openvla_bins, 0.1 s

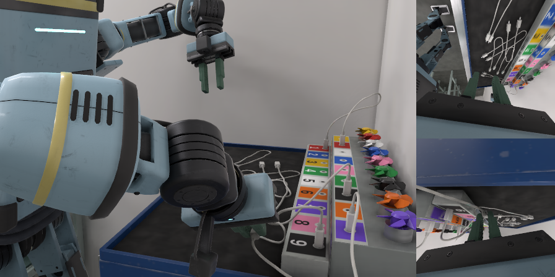R 64 128 568, 39 49 78, -92 19 33, 12. L 11 -128 958, 5 96 -28, 88 -18 -44, 30. Base. Camera 310, 0 -97 -24

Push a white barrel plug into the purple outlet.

128 115 132 107 121 110 0 128 128 128 128 128 128 70 128 128 128
